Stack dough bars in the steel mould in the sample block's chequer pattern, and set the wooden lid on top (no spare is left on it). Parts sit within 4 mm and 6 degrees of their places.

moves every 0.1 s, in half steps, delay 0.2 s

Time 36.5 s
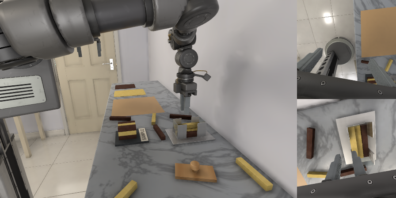C518 R539568408501600500519500402025e527478352 L418512493500600500599500483110e362442521

R502500478500504500500 L514498497500504500500
R501500482500504500500 L511498496
R502500488 L507500497
R501500493 L506500498
L503500501500502500500
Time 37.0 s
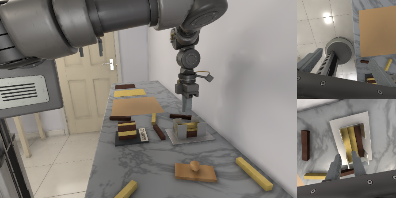C518 R539568404501600500516500401025e530478348 L420512493500600500598500481110e364440521

hold
hold
L499500498
hold
hold
R501500497500502500507
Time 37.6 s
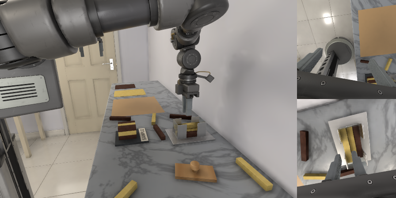C518 R540568403501600500516499401025e530478347 L421512493500600500598500480110e365440521

R506500487500508500500e500490489
R514500475501516497500e501486480
R520500459501526497500e503488469
R524500452501532497500
R528502446501536497500
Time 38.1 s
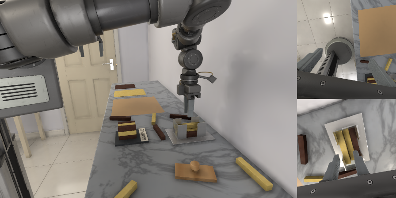C518 R541568400502600500509500400032e530476345 L421512493500600500598500480110e365440521

R529502443503538497500
R530502441503540497500
R530502441503540497500
R529502443503538497500
R531502442503538497500
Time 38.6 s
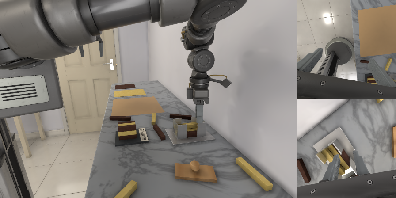C518 R548568386505600501477502403032e531477332 L421512493500600500598500480110e365440521

R530502441503538497500
R530502441503540497500e495500450
R530500441503540497500
R529500443503538497500
R529502443503538497500
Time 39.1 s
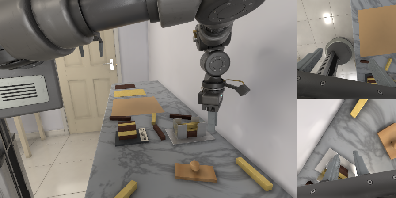C518 R556569372508600502447505416032e531479319 L421512493500600500598500480110e365440521

R530502441503540497500
R530502441505540496500
R530504441505540496500
R529506443506538498500
R531506442506538498500
